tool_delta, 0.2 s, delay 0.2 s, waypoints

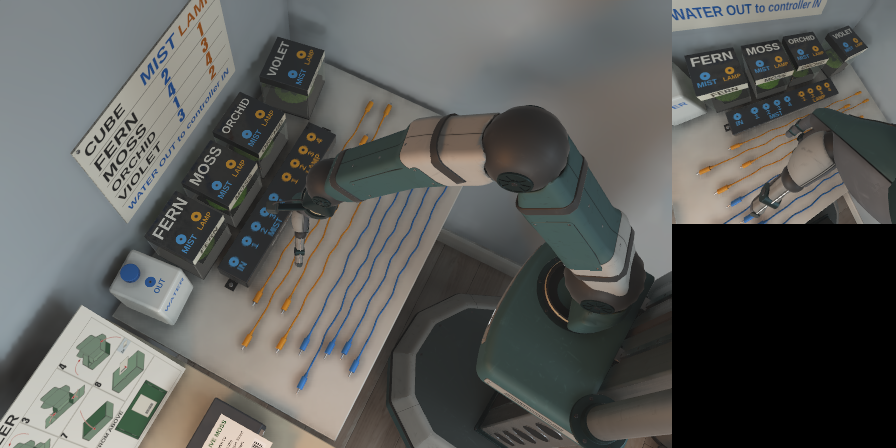R -56 1136 410, -17 82 -55, -9 54 84, 70, tips 15 -11 123, 15 103 124, 6 44 75. Base. Camera 1361, 1 93 37, 100 -2 0

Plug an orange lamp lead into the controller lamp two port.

R476573483501472475473t500515501i501474483m500500500 B500500500
